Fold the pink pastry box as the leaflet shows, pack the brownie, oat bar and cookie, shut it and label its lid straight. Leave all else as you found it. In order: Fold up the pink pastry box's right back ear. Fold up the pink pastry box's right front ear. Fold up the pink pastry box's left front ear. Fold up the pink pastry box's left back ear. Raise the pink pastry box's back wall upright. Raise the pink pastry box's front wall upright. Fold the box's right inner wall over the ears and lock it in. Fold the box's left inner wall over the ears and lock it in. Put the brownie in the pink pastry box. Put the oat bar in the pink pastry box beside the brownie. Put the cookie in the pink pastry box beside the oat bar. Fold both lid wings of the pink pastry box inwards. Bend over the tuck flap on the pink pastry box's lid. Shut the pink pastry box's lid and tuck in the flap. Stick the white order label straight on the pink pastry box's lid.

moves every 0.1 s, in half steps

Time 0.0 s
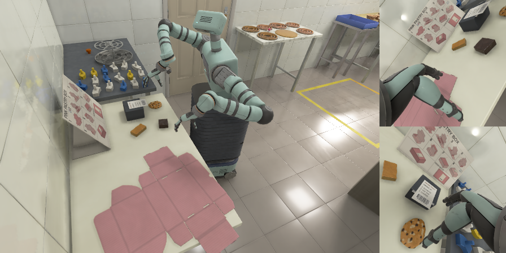C541 R449672542500600500401500485081t513490603i518589604m503590605e464606617 L502680454500600500599500515081t513510603i518411604m503411605e596654456

R502496502 L502496502
R502492502 L502492502e500490498
R502478504e514470497 L502480502e504468498
R504462504500500502500e524450494 L504464504498500502500e506450496
R506450504e526444496 L506452504e506440494
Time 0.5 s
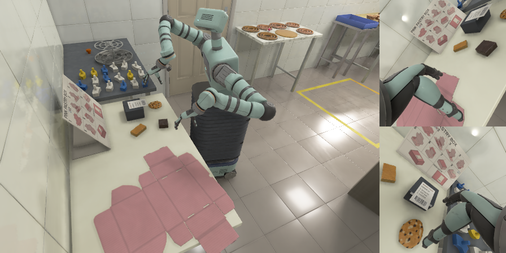C541 R450666542499600501401499485081t513490603i518589604m503590605e467600617 L502674454499600500599501515081t513510603i518411604m503411605e598648455

R504452502e524446496 L504452504e501442492
R502460502498500500500e518456495 L502458502e499450492
R500460502e518454497 L500458502e499448492
R500456502e520452495 L500454502e502444494
R500460504e516458495 L500460502e500450494
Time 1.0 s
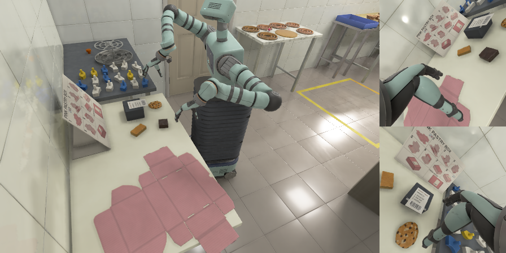C541 R450654542499600500401499485081t513490603i518589604m503590605e473585617 L503662454499600500599501515081t513510603i518411604m503411605e598632454

R502460504e516458495 L500458502e500452494
R500460502e516458495 L502456502e500452494
R500462502e514462493 L502462502e500456496
R502462502500500500500e514462495 L500462504e500456496
R500466502e512464493 L500464504e500460496
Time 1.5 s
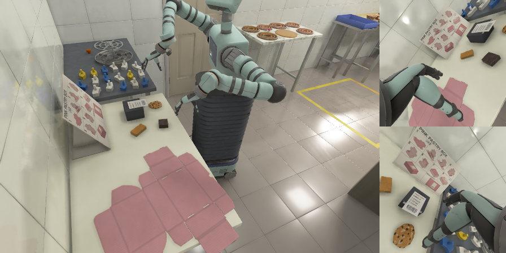C541 R450644542499600500401499485081t513490603i518589604m503590605e477573616 L502652455499600500599501515081t513510603i518411604m503411605e598619452

R500468504e512462493 L500464502e500458496
R500470504e511462491 L500468502500500500500e500454496
R500480502500500498500e509472491 L502480502e498468496
hold
L500496502500500498500
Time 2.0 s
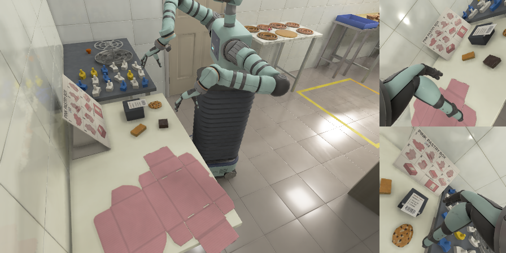C541 R450639542500600500401500485081t513490603i518589604m503590605e480565614 L502647454500600500599500515081t513510603i518411604m503411605e598610452

hold
hold
hold
B500501500
B500505502
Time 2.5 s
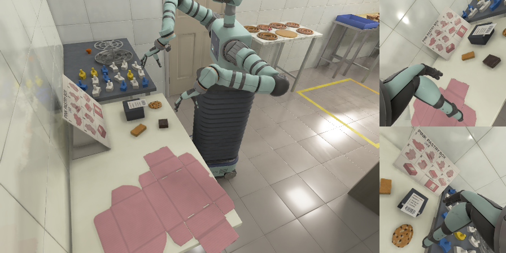C541 R449639542500600500401500485081t513490603i518589604m503590605e480565614 L502647454500600500599500515081t513510603i518411604m503411605e598610451

B500512506
B500519510
R504498494 B500526513
B500533516
B500540519
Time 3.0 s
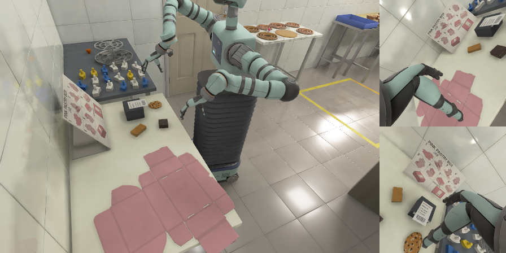C541 R454639523500600500402500480081t513490603i518589604m503590605e481565599 L510647438500600500598500520081t513510603i518411604m503411605e605610441

B500545522
B500550525
B499555527
B499559529
B499562531
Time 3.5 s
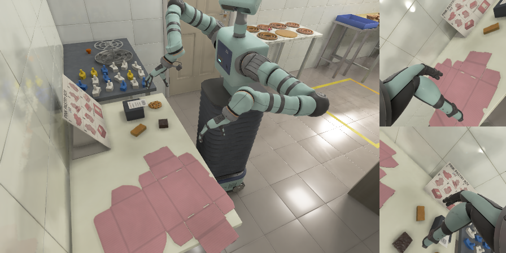C541 R466639482500600500405500470081t513490603i518589604m503590605e484565562 L531647404500600500595500530081t513510603i518411604m503411605e624610418

B499564532
B499565532
L502496504 B499566532
B499566532
B499564532
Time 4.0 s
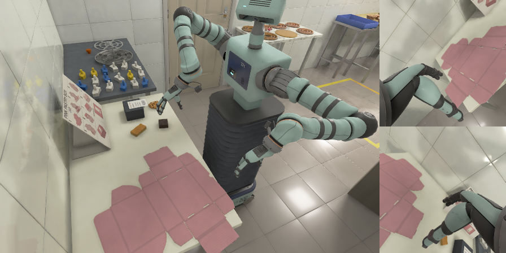C541 R486639435500600500409500459081t513490603i518589604m503590605e494565517 L561647365500600500591500542081t513510603i518411604m503411605e651610391

B500562531
B500560530
B499557528
B499553526
B500548523
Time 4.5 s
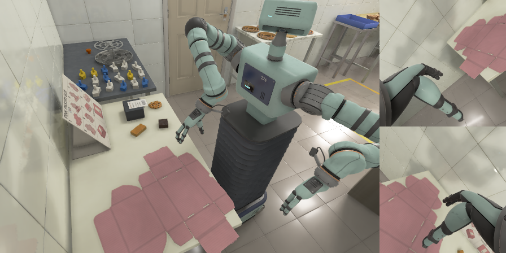C541 R509639396500600500414500449081t513490603i518589604m503590605e508565478 L590647335500600500586500551081t513510603i518411604m503411605e678610370

B500542521
B500536518
B500529514
B500522511
B500515508
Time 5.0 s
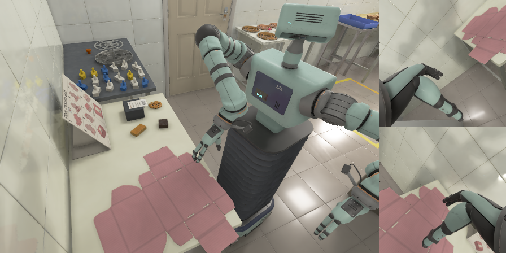C541 R522639376500600500417500444081t513490603i518589604m503590605e517565457 L607647320500600500583500556081t513510603i518411604m503411605e694609359

B500508504
hold
hold
hold
hold
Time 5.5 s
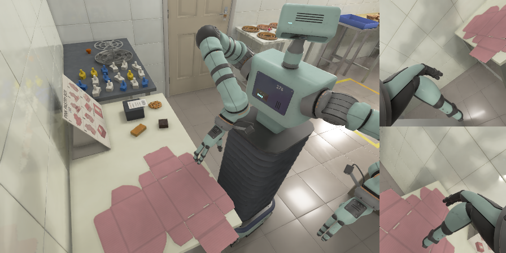C541 R523639376500600500417500444081t513490603i518589604m503590605e519565454 L608647320500600500583500556081t513510603i518411604m503411605e696610358

hold
hold
L500498500
L498504498500498502500e500516498
L496512494502496504500e494530498
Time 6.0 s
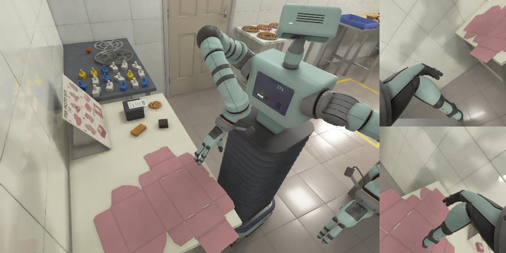C541 R523639375500600500417500444081t513490603i518589604m503590605e519565454 L608648319499600501582500557081t513510603i518411604m503411605e696611358

L491522489504494506500e487544493
L483532487507494508500e479560489
L471542488509496507500e471572486
L455552493511500509500e459580483
L432556501511504509500e442586478
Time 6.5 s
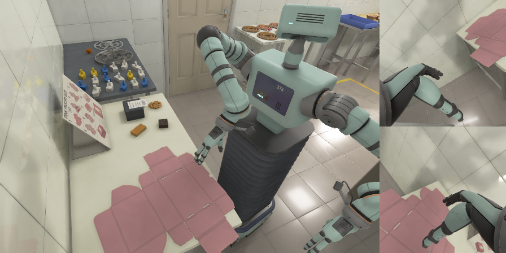C541 R523639375500600500417500444081t513490603i518589604m503590605e519565454 L599661315492599509580501559081t513510603i518411604m503411605e689628355

L407558514511508507500e424586473
L386554530510514505500e404582470
L367546545508520505500e388574469
L354534558502526504500e376558468
L349520572498532500500e366542471
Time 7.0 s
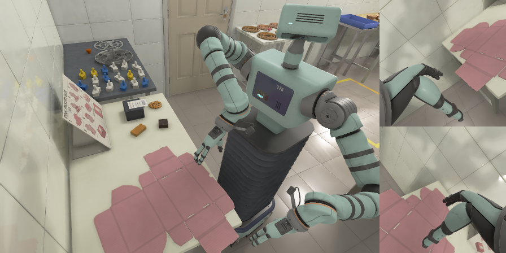C541 R523639375500600500417500444081t513490603i518589604m503590605e519565454 L564675326492598518590499544081t513510603i518411604m503411605e661648346

L351504582494534498500e362524477
L363492585488532499500e369508483
L379484584484530499500e381496488
L401480579484528499500e395488495
L422480567484524499500e414482500
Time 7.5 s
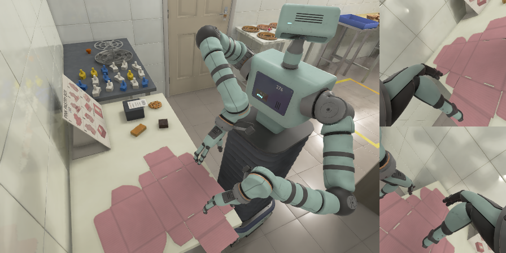C541 R523639375500600500417500444081t513490603i518589604m503590605e519565454 L530673347499600507599500516081t513510603i518411604m503411605e627649341

L441482554486520499500e432482501
L464486536490514501500e454488501
L483490519494506500500
L495494508
hold
